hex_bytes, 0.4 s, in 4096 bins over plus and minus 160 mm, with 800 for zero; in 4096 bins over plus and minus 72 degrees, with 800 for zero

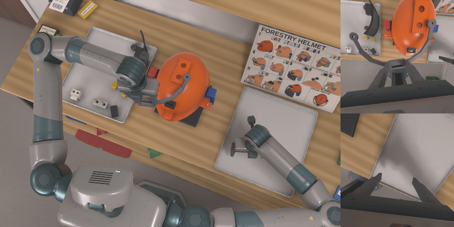R 225 1560 343, 0 100 0, 100 0 -7, 111. L -163 1319 493, 5 100 0, 98 -5 -18, 59. Base. Camera 1657, -5 95 32, 100 6 0

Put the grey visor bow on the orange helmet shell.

8008008008008008002208309E8BA983D7EC8B69CE800800800
